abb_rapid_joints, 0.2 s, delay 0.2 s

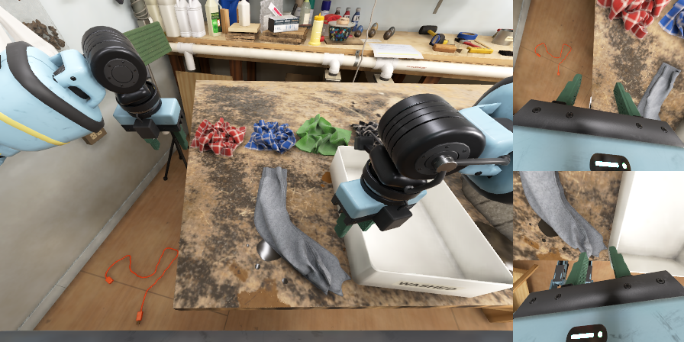R joints 127 49 -94 134 -80 89 -110, 355 -180 146, 0 0 -100, 25 -97 0, 40. L joints 109 41 -69 101 76 -100 57, 556 212 180, 25 0 -97, 1 -100 0, 59. Torso joints 424. Base. Head 0 47. Camera 185 0 482, 68 0 -73, 0 -100 0
T_ROB_R: MoveAbsJ [127.2,48.8,-93.7,133.8,-80.5,88.6,-109.7], vmax, fine, tool0;
T_ROB_R: g_MoveTo 39.6;
T_ROB_L: MoveAbsJ [108.7,40.8,-68.8,101.4,75.8,-100.0,56.8], vmax, fine, tool0;
T_ROB_L: g_MoveTo 59.5;
Set_torso [423.7];
Set_base [0.0,0.0,0.0];
Set_head [0.0,47.0];

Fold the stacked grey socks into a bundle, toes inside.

T_ROB_R: MoveAbsJ [120.0,43.2,-98.3,137.2,-91.1,83.9,-104.9], vmax, fine, tool0;
T_ROB_R: g_MoveTo 29.1;
T_ROB_L: MoveAbsJ [108.6,40.8,-68.9,101.4,75.8,-99.9,56.8], vmax, fine, tool0;
Set_base [-0.1,0.0,0.0];
Set_head [0.0,47.2];
